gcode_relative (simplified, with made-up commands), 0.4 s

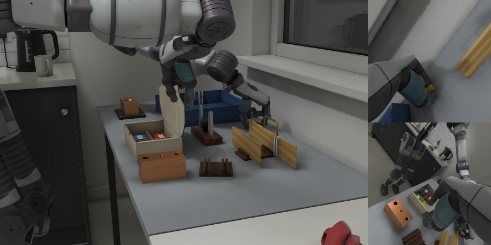R 668 -353 212, 4 21 -98, -66 74 14, 22, tips 21 28 153, 22 87 155, 8 54 93. L 897 65 22, -1 25 -97, -99 -11 -2, 16, tips 21 -32 153, 23 -83 155, 9 -54 93. Base. Camera 747 -1378 440, -7 96 -27, 100 6 -3

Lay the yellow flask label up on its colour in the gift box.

T1 G91 G1 X0.0 Y0.0 Z0.0 A0.0 B0.0 C0.0 S21.8
T2 G91 G1 X0.0 Y0.0 Z0.0 A0.0 B0.0 C0.0 S7.1
T2 M100 (thumb) 0.1 -5.7 0.0
T2 M100 (index) 0.8 6.1 0.0
